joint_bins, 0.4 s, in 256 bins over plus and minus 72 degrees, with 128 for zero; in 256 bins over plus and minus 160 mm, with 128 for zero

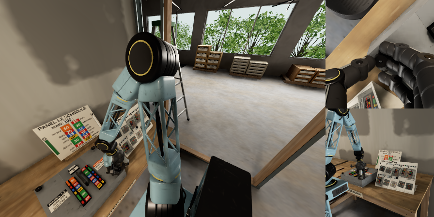R joints 59 18 60 145 -33 30 -16, 423 -31 115, 0 -1 -100, 72 70 -1, 18, tips 0 -19 175, 30 8 174, 0 22 178, -30 8 175. Torso joints 525. Base. Camera -13 127 835, 44 -70 -56, -84 -54 0

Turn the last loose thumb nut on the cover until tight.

111 122 109 129 141 123 186 5 128 128 128 128 128 128 128 128 128 128 127 128 129 128 128 128
